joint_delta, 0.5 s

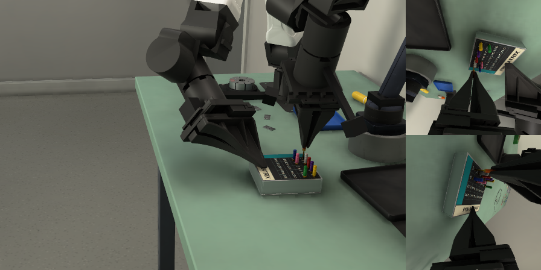R joints 46 25 114 9 42 26, 237 82 34, -28 78 -56, -42 42 80, 0. L joints 62 -14 131 43 78 -30, 165 74 61, -2 -39 -92, 100 -7 1, 4. Camera 487 815 397, -20 -90 -39, -98 20 3

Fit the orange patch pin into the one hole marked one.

L499506528464498500496
